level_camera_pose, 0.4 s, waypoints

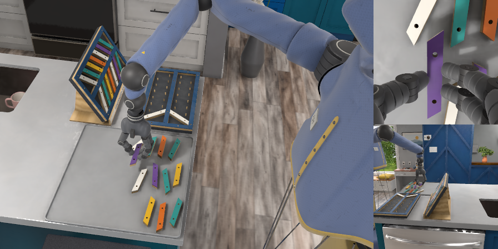R -120 1155 1091, 0 100 0, 98 0 -20, 14, tips 0 -20 177, 15 16 178, -15 17 178. Base. Camera 2149, 4 67 74, 100 -6 0
R470789523500600500598500480014t500500500i500500500m500500500 B500500500

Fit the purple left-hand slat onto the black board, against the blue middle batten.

R484789558501600500600499509000t500514495i500489496m500491497
